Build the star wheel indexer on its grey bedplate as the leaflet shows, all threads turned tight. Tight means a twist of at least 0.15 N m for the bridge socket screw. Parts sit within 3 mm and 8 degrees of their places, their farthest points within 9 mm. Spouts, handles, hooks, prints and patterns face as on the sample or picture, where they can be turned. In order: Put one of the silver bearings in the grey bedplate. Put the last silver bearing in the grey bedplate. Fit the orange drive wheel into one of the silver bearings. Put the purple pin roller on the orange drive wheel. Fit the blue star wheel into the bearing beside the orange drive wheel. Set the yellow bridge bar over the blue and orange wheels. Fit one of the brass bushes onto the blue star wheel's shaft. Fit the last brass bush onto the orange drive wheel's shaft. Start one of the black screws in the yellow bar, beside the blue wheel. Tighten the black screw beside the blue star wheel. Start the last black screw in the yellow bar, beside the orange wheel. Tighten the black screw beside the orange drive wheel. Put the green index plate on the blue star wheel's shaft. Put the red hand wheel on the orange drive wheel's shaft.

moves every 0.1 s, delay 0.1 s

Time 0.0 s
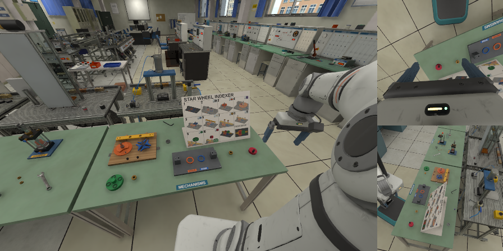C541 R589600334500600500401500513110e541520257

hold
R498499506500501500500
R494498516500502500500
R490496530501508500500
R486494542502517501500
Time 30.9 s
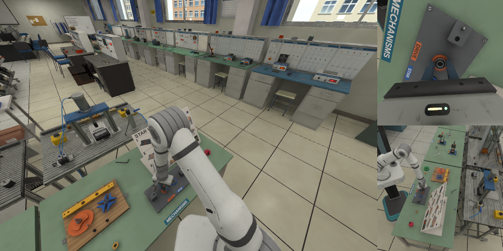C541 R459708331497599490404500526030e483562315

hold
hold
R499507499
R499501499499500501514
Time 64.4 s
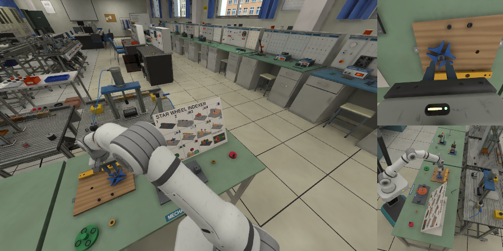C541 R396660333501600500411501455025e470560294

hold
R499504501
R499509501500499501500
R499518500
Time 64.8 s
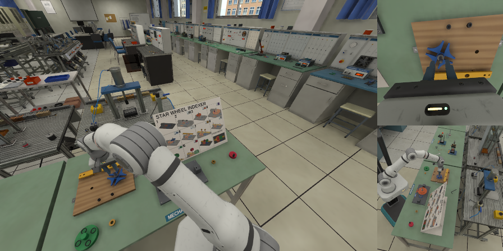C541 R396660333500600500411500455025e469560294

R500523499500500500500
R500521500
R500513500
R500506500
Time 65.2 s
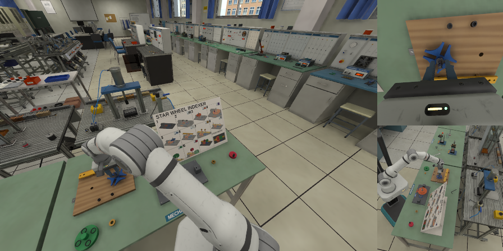C541 R396668333500600500411500455025e468564295

hold
R500500500
R501499500500500500475
hold
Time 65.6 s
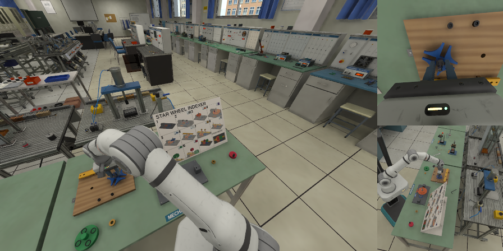C541 R396670333500600500411500455025e467564296

hold
R500500500
hold
hold
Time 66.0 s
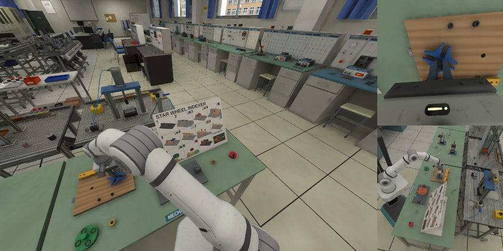C541 R396670333500600500411500455011e467564296

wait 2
R500491500
R501482500
R505477500
R513480500
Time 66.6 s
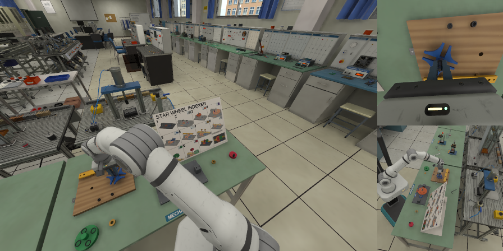C541 R396665333500600500411500455011e468563295

R528485501500501500500
R542487502500502500500
R553488502500503500500
R556489501500505500500
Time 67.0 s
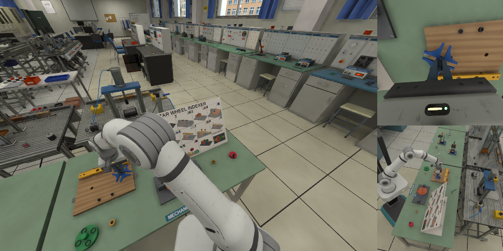C541 R409660334500600500410500456011e476554294

R558490501500506499500
R558489501500507499500
R558489502500507500500
R558489502500507500500
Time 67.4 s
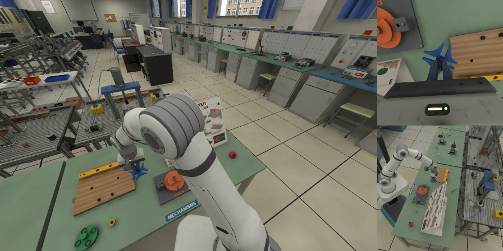C541 R432656334500600500407500464011e490541291

R558489502500507499500
R558489501500507499500
R558490501500507500500
R558490502500507500500
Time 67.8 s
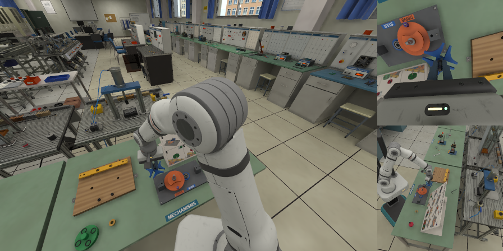C541 R456652335499600500404500473011e505532288

R557489502500507499500
R556490502499507499500
R554495501499506499500
R550503502500505499500
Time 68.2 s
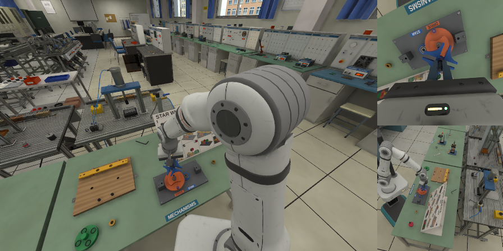C541 R479648336499600500401499483011e519527282

R538519502500503499500
R525532501500502500500
R512535501
R505527500
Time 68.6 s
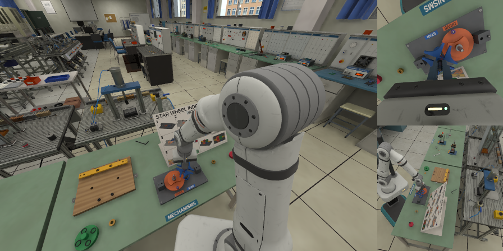C541 R493657337499600499401499487011e523526284

R501514500
hold
hold
hold
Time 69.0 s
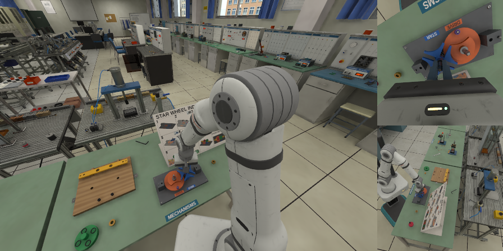C541 R493662337500600500401500487011e521528290

hold
R500503500
R499508500
R499511500
R499511500
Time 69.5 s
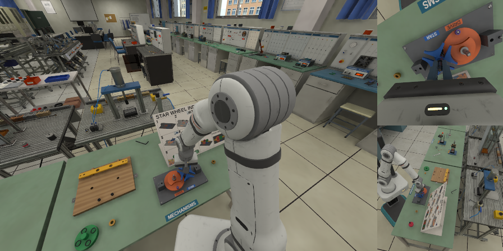C541 R493664337500600499401500487011e520529291

R500511499
R500511500
R501513500
R501514500499500500500
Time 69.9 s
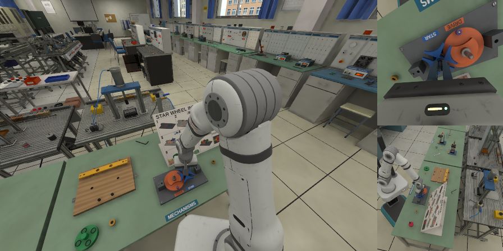C541 R493668337499600500401499487011e518531294

R501514500
hold
hold
R501507500
